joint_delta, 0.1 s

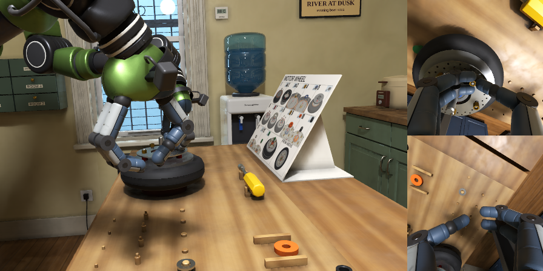R joints 33 -3 107 36 -86 119, 444 -382 169, 0 0 -100, -85 -52 0, 16, tips 0 -17 130, 12 16 131, -12 16 131. L joints -26 5 88 27 -63 135, 486 -27 107, 0 0 -100, 42 -91 0, 0, tips 0 9 129, 12 -7 131, -12 -7 131. Torso joints 837. Base. Camera 486 -800 284, 7 98 -18, 100 -8 -4

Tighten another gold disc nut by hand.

R500500500500500500501t500501500i500500500m500500500 L507508486532469428500t500494497i500502497m500502497 B500500500
